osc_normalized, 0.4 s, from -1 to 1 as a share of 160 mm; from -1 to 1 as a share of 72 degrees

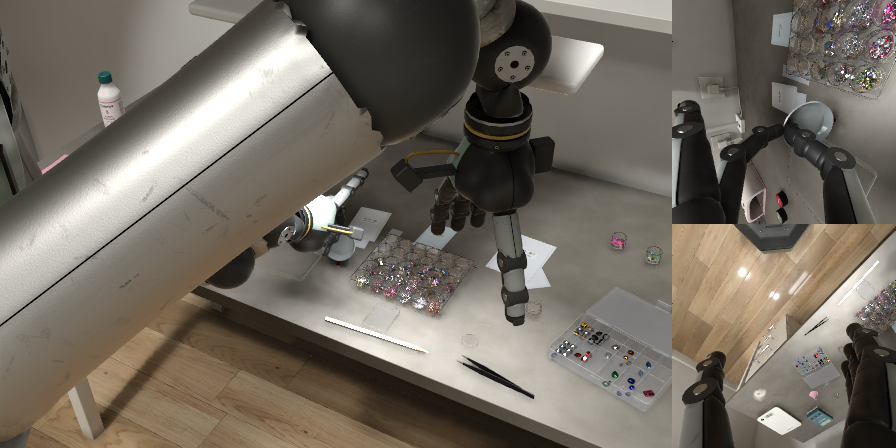R 559 36 341, 0 0 -100, 0 100 0, 126, tips 0 -75 145, 23 74 147, 0 74 147, -23 74 147. L 503 471 83, 55 59 -58, -40 -43 -81, 0, tips 0 9 145, 23 -91 139, 0 -7 147, -23 -91 139. Camera 283 -529 860, 17 78 -60, 97 -24 -4

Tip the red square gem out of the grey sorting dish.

[0.000, 0.000, 0.000, 0.000, 0.000, 0.000, -1.00, 0.000, 0.000, 0.000, 0.000, 0.000, 0.000, 0.000, 0.000, 0.000, 0.000, 0.000, 0.000, -0.163, -0.158, -0.071, -0.161, 0.150, -0.001, 1.00, 0.000, 0.000, 0.000, 0.000, 0.000, 0.000, 0.000, 0.000, 0.000, 0.000, 0.000, 0.000]
